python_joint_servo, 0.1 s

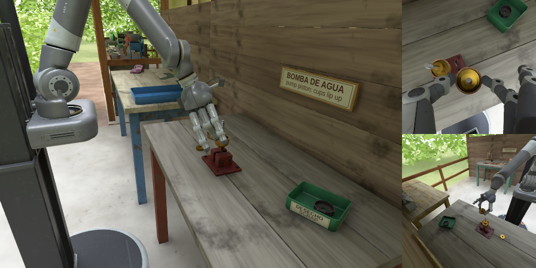R joints -17 18 -52 126 44 24 36, 533 -255 1004, 42 -20 -89, -44 -90 0, 53, tips 0 -40 176, 30 105 172, 0 36 178, -30 96 176. Torso joints 761. Camera 184 -966 1334, 36 85 -40, 92 -38 1
arm.servo_j([-0.304, 0.319, -0.903, 2.205, 0.774, 0.422, 0.627])
arm.gripper.move(0.053)
arm.move_thumb(0.000, -0.040, 0.176)
arm.move_index(0.030, 0.105, 0.172)
arm.move_middle(0.000, 0.036, 0.178)
arm.move_ring(-0.030, 0.096, 0.176)
torso.move(0.761)

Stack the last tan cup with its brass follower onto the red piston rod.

arm.servo_j([-0.482, 0.253, -0.991, 2.209, 0.557, 0.439, 0.837])
arm.gripper.move(0.038)
arm.move_thumb(0.000, -0.033, 0.175)
arm.move_index(0.030, 0.102, 0.173)
arm.move_middle(0.000, 0.025, 0.176)
arm.move_ring(-0.030, 0.095, 0.176)
torso.move(0.762)
